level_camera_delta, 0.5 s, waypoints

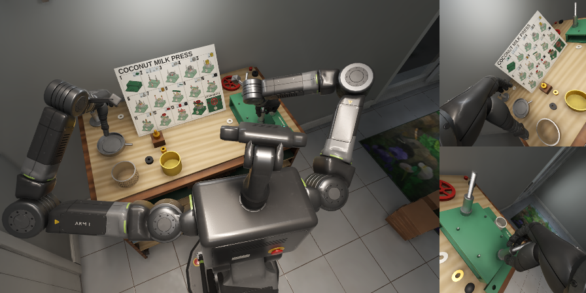R 187 827 722, 0 100 1, 76 -1 65, 18, tips 16 29 125, 24 61 126, 6 62 126, -10 43 56, -22 42 51. L -340 657 546, 0 100 0, 1 0 -100, 96, tips 15 12 123, 21 -106 124, 4 -106 125, -13 -107 122, -28 -104 102. Base. Camera 977, 1 83 55, 100 -1 0

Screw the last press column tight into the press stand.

R501500498499378500507t499498499i500505500m500504499r500498504l500498505 L501500499 B500500500
